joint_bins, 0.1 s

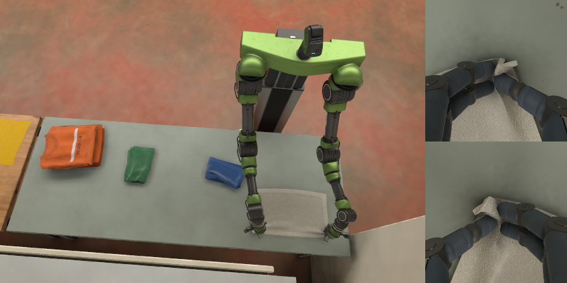R joints -11 32 58 15 -51 156, 706 -74 816, 1 0 -100, -87 -49 -1, 0, tips 0 -8 141, 12 9 144, -12 11 144. L joints 15 28 63 27 -61 135, 685 337 816, 1 0 -100, 92 -40 1, 0, tips 0 6 141, 12 -9 144, -12 -9 144. Torso joints 638. Base. Camera 961 -328 2599, -40 -3 -91, -10 99 2

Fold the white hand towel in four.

128 126 135 127 123 130 0 128 128 128 128 128 128 128 128 128 128 126 135 126 123 131 0 128 128 128 128 128 128 128 128 128 128 128 128 128
